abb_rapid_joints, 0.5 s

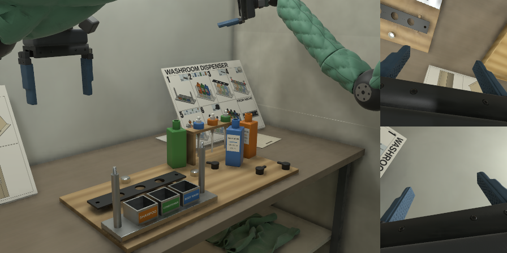R joints 33 11 11 93 66 -80 19, 937 -289 467, 60 76 -25, -18 44 88, 110. L joints 41 59 -45 108 68 -97 43, 714 417 298, 0 0 -100, -9 100 0, 110. Torso joints 945. Base. Camera 7 753 444, 69 -67 -28, -70 -72 0
T_ROB_R: MoveAbsJ [33.5,10.6,11.4,92.6,66.0,-79.8,18.6], vmax, fine, tool0;
T_ROB_R: g_MoveTo 110.0;
T_ROB_L: MoveAbsJ [41.3,58.9,-45.3,107.7,67.8,-96.8,42.9], vmax, fine, tool0;
T_ROB_L: g_MoveTo 110.0;
Set_torso [944.7];
Set_base [0.0,0.0,0.0];

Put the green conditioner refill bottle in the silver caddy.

T_ROB_R: MoveAbsJ [33.4,10.5,11.3,92.8,65.9,-79.8,18.7], vmax, fine, tool0;
T_ROB_L: MoveAbsJ [42.9,47.4,-48.2,106.9,61.9,-101.1,60.5], vmax, fine, tool0;
T_ROB_L: g_MoveTo 85.7;
Set_base [0.0,-0.1,0.0];
